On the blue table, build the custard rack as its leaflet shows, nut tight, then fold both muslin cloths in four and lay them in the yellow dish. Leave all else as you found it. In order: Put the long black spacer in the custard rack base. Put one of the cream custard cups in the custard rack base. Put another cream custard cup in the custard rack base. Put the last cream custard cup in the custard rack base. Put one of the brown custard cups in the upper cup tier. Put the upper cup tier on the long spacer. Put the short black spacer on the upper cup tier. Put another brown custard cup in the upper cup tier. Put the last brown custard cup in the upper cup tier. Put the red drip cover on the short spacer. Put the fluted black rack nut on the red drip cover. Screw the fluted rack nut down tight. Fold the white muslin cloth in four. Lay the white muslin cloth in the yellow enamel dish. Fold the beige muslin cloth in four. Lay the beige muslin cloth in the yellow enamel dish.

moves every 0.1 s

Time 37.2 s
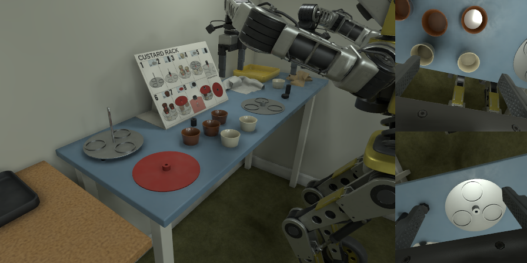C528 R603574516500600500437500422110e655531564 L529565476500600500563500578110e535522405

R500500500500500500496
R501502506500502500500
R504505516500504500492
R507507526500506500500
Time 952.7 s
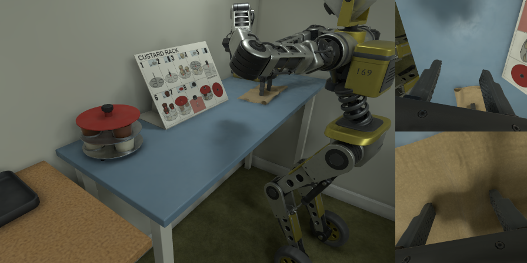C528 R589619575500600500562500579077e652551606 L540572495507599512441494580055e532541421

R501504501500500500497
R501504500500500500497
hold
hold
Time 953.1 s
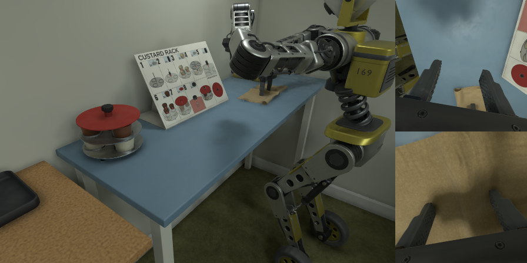C528 R589619575499600500562500579077e653551606 L540572495507599512441494580055e532541421

R501504500500500499497
hold
R501504501500500500497
hold
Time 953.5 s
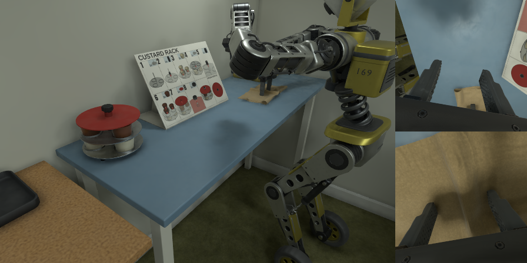C528 R589619575500600500562500579071e653551606 L540572495507599512441494580055e532541421

hold
R500505500
R500505500500500499497
R501504500500500500509
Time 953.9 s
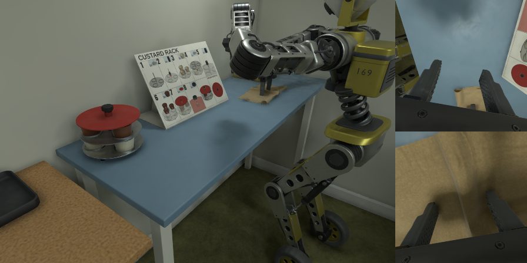C528 R589619575500600500562500579068e652551606 L540572495507599512441494580055e532541421

hold
R501505501
R501505501500500499497
hold
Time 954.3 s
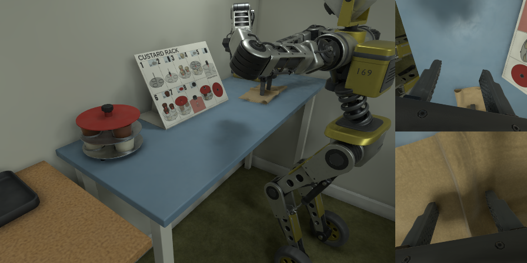C528 R589619575500600500562500579067e653551606 L540572495507599512441494580055e532541421

hold
R501504500
hold
hold
R501505500
hold
hold
hold
hold
hold
R501504500
hold
hold
R501505500
hold
hold
hold
hold
hold
R501504500
hold
hold
R501505500
hold
hold
hold
hold
hold
R501504500
hold
hold
R501505500
hold
hold
hold
hold
hold
R501504500
hold
hold
R501505500
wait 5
R501504500
hold
R501505500500500500496
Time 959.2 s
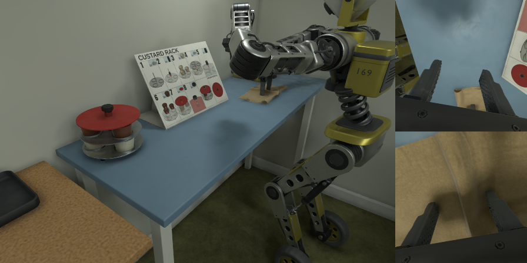C528 R589619575500600500562500579065e653551606 L540572495507599512441494580055e532541421

hold
hold
hold
R501505500500500499497
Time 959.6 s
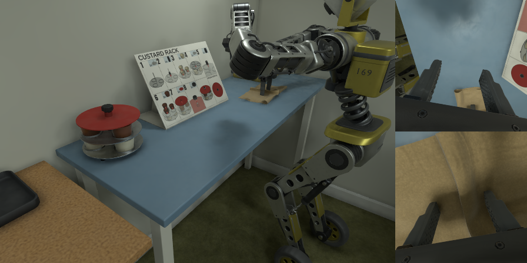C528 R589619575499600501562500579061e653551606 L540572495507599512441494580055e532541421

hold
R501504500500500500497
hold
R501505500
hold
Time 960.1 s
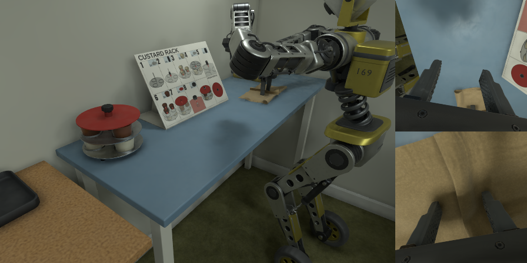C528 R589619575499600501562500579058e653551606 L540572495507599512441494580055e532541421

R501505500500500499497
R501505500499500499496
hold
R501505501500500500503
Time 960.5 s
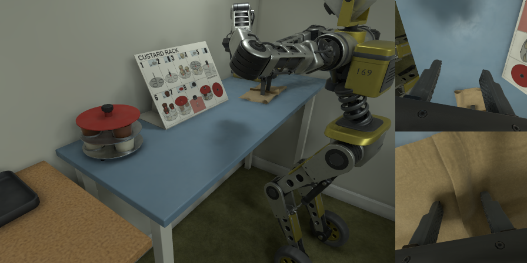C528 R589619575500600500562500579054e653551606 L540572495507599512441494580055e532541421

R501505500500500500490
R501505500500501500497
hold
hold
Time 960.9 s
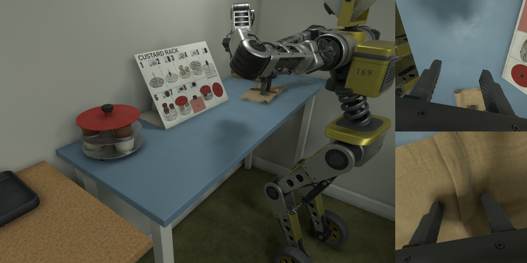C528 R589619575499600501562500578054e653551606 L540572495507599512441494580055e532541421

hold
R501504501
hold
hold
R501505501
hold
hold
hold
hold
hold
hold
hold
hold
hold
R501504501
hold
hold
R501505500
hold
hold
hold
hold
hold
R501504501
hold
hold
R501505501
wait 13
R501504501
hold
hold
R501505500
hold
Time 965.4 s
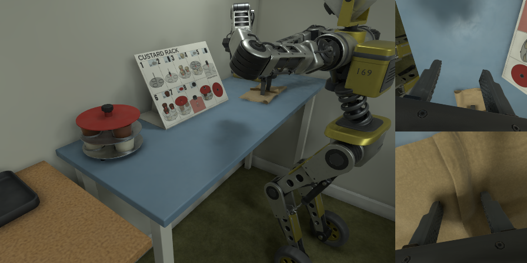C528 R589619575499600501562500578054e653551606 L540572495507599512441494580055e532541421

hold
R501505501500499499496
hold
hold
hold
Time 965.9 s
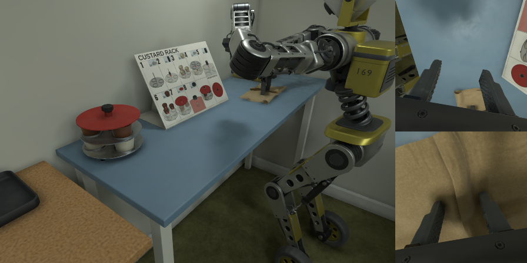C528 R589619575500600500562500579050e653551606 L540572495507599512441494580055e532541421

R501504500500501500497
hold
R500505500500500500497
hold
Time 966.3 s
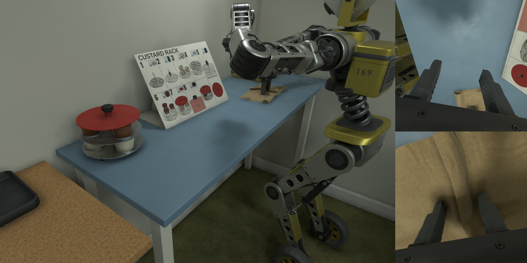C528 R589619575499600501562500578044e653551606 L540572495507599512441494580055e532541421

hold
hold
R501504500500500499497
R501504500500500499496
hold
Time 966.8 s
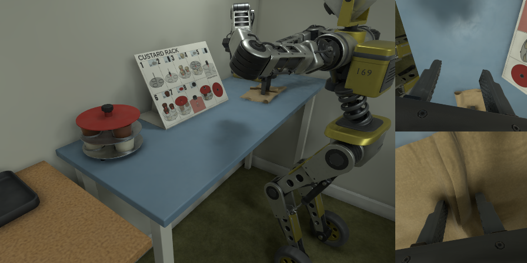C528 R589619575500600500562500578041e652551606 L540572495507599512441494580055e532541421

R501505501500500500503
R501505501500500500497
R501505500500500500497
hold
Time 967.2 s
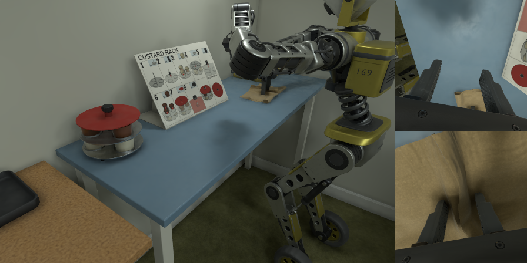C528 R589619575499600500562500578040e653551606 L540572495507599512441494580055e532541421

R501504500
R501504500500500499497
hold
R501505500
R501505500500499500497
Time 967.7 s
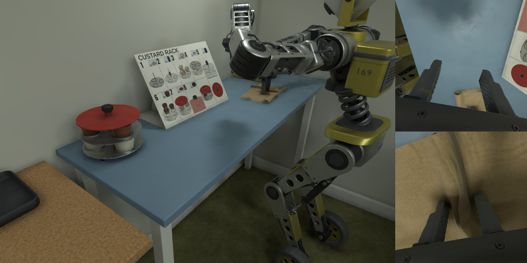C528 R589619575500600501562500578037e653551606 L540572495507599512441494580055e532541421

hold
R501504501
R501504501500500499497
hold
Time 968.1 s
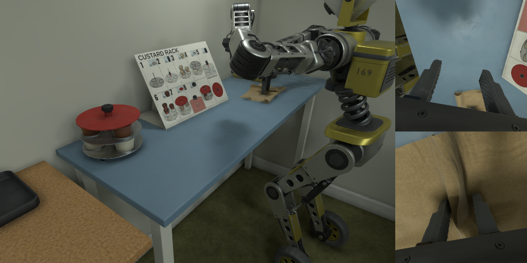C528 R589619575500600500562500579032e653551606 L540572495507599512441494580055e532541421

R500505500
hold
R501504500500500500497
R501504500500500500508
hold
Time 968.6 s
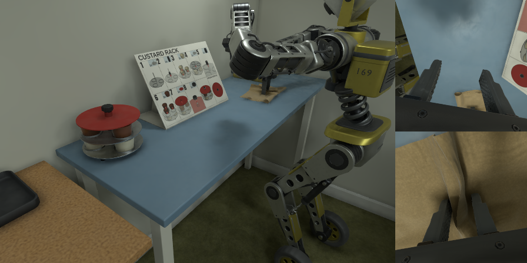C528 R589619575499600500562500579029e653551606 L540572495507599512441494580055e532541421

R501505500
R501505500500500499497
hold
hold
hold
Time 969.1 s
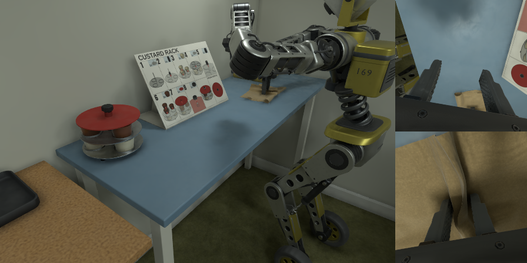C528 R589619575500600500562500579027e653551606 L540572495507599512441494580055e532541421

R501504501500500500497
hold
R501505500500500500497
hold
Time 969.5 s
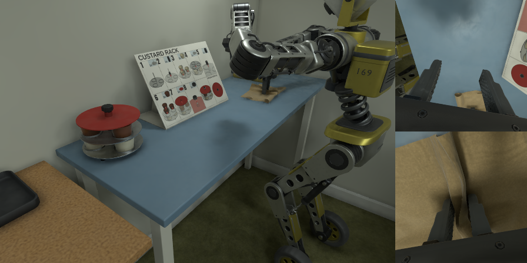C528 R589619575499600500562500579021e653551606 L540572495507599512441494580055e532541421

hold
hold
R501504500500500499497
R501505500500500499496
hold
